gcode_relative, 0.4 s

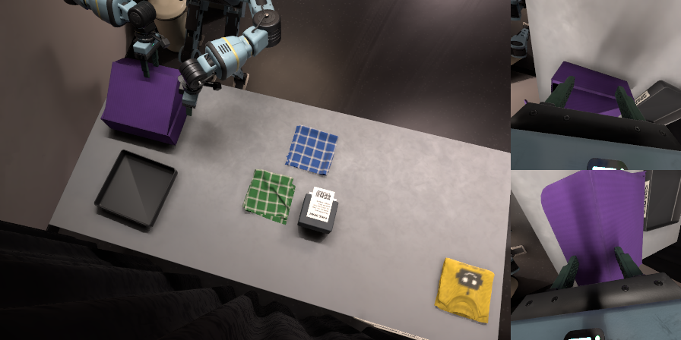R 548 7 984, 41 0 -91, 91 1 41, 67. L 627 188 944, 5 -23 -97, 99 12 2, 75. Base. Camera 1167 643 2142, -28 -12 -95, -28 96 -4

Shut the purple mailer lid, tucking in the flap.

T2 G91 G1 X9.5 Y-34.9 Z-17.6 A1.4 B1.8 C-5.7 S79.3
